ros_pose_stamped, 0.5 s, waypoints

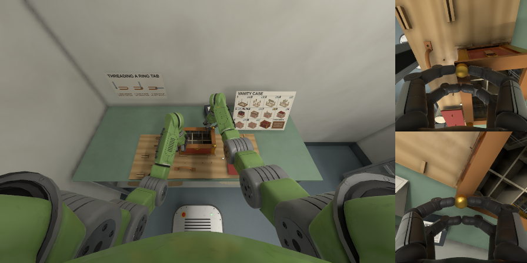R 646 -98 133, 6 4 -100, -46 89 1, 17, tips 19 -16 130, 18 17 130, -18 8 126, -18 -7 126. L 490 93 134, -1 -7 -100, 99 -15 0, 18, tips 18 18 131, 18 -16 131, -18 -7 128, -18 7 129. Base. Head 0 56. Camera 105 -1 876, 56 0 -83, 0 -100 0
right_pose: {position: {x: 0.6464, y: -0.0981, z: 0.1326}, orientation: {x: -0.238, y: 0.971, z: 0.011, w: 0.032}}
right_gripper: {position: 0.0171}
right_thumb: {thumb_x: 0.0185, thumb_y: -0.0163, thumb_z: 0.1296}
right_index: {index_x: 0.0184, index_y: 0.0168, index_z: 0.1301}
right_middle: {middle_x: -0.0184, middle_y: 0.0079, middle_z: 0.1260}
right_ring: {ring_x: -0.0184, ring_y: -0.0070, ring_z: 0.1261}
left_pose: {position: {x: 0.4903, y: 0.0934, z: 0.1343}, orientation: {x: 0.757, y: 0.652, z: -0.028, w: 0.022}}
left_gripper: {position: 0.0176}
left_thumb: {thumb_x: 0.0178, thumb_y: 0.0175, thumb_z: 0.1309}
left_index: {index_x: 0.0184, index_y: -0.0161, index_z: 0.1308}
left_middle: {middle_x: -0.0184, middle_y: -0.0067, middle_z: 0.1284}
left_ring: {ring_x: -0.0184, ring_y: 0.0070, ring_z: 0.1286}
base: {forward: 0.0000, left: 0.0000, turn_left: 0.000}
head: {pan: 0.001, tilt: 0.978}

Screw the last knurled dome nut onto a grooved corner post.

right_pose: {position: {x: 0.6455, y: -0.1164, z: 0.1324}, orientation: {x: 0.313, y: 0.949, z: -0.011, w: 0.034}}
right_gripper: {position: 0.0025}
right_thumb: {thumb_x: 0.0185, thumb_y: -0.0111, thumb_z: 0.1268}
right_index: {index_x: 0.0184, index_y: 0.0072, index_z: 0.1254}
right_middle: {middle_x: -0.0184, middle_y: 0.0078, middle_z: 0.1258}
right_ring: {ring_x: -0.0184, ring_y: -0.0070, ring_z: 0.1255}
left_pose: {position: {x: 0.4794, y: 0.1044, z: 0.1345}, orientation: {x: 0.976, y: 0.215, z: -0.036, w: 0.006}}
left_gripper: {position: 0.0024}
left_thumb: {thumb_x: 0.0179, thumb_y: 0.0141, thumb_z: 0.1295}
left_index: {index_x: 0.0209, index_y: -0.0092, index_z: 0.1278}
left_middle: {middle_x: -0.0184, middle_y: -0.0068, middle_z: 0.1274}
left_ring: {ring_x: -0.0184, ring_y: 0.0063, ring_z: 0.1278}
base: {forward: 0.0000, left: -0.0001, turn_left: 0.000}
head: {pan: 0.003, tilt: 0.978}
